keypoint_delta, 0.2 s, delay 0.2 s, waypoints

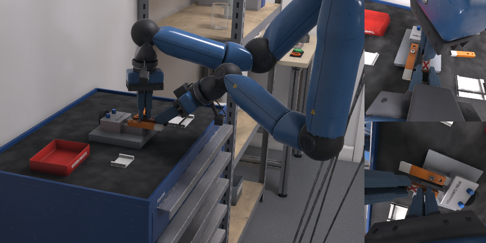R -83 569 1551, 0 100 0, -98 0 -21, 8. L -34 575 1535, -75 62 25, 32 0 95, 17. Base. Camera 639, 1 35 93, 100 -4 0

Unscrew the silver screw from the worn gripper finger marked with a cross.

R499499501479501510517501487 L499499501494502482505502513 B500500500
